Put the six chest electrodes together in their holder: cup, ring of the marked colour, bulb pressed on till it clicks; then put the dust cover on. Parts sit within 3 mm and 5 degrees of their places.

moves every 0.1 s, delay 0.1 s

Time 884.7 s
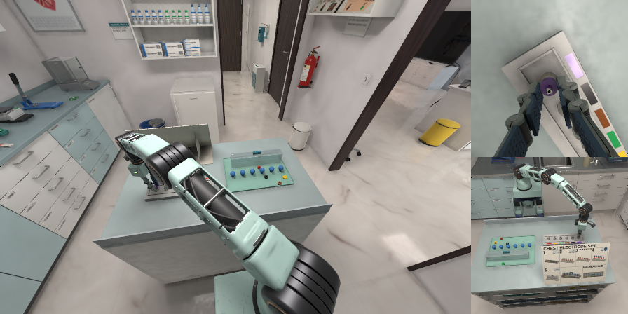C543 R397661372500600500513500599022e462568318

hold
hold
R500498500
R500489500
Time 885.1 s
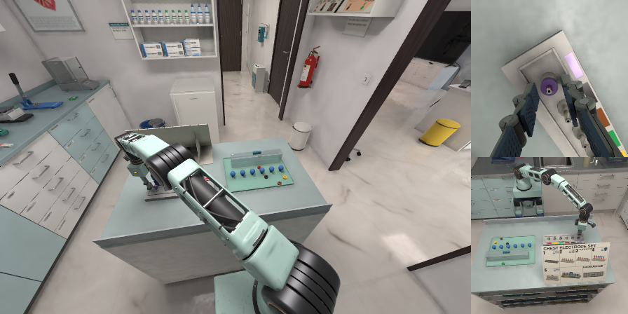C543 R397661372501600500513500599033e462569318

R504479501
R518477504500501501500e510468496
R535483506500503500504
R548490508500507500500
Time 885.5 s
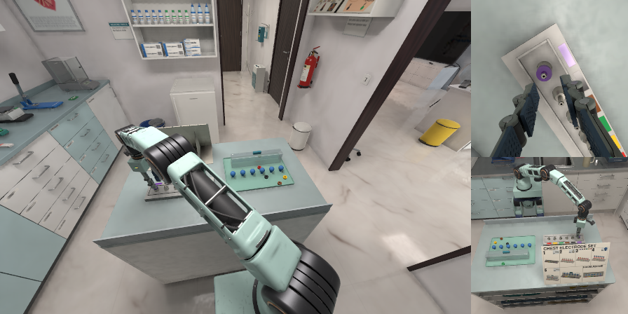C543 R402653373500600501514499599033e464562317

R553495509500511500500
R556498510499514500500
R555499510499515500500
R556501510500516499500
